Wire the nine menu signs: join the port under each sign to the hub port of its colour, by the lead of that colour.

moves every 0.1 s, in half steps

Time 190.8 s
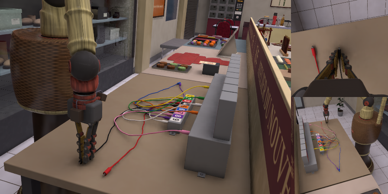C520 R461617436500600500409500542010e436464495

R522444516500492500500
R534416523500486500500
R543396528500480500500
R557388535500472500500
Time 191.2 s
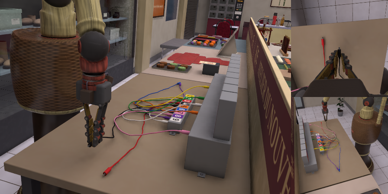C520 R468602440500600499406501533012e438451502

R568396543501462502500
R578424547503448500500
R583454551503438500500
R583482554503432500500
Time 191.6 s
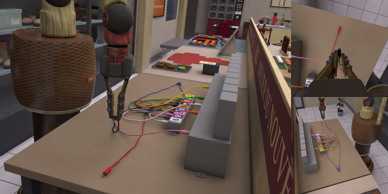C520 R484586450500600500400500498011e444441512

R582492549500430500500
R578496550500432497500
R578494550500432497500
R578494550500432500500
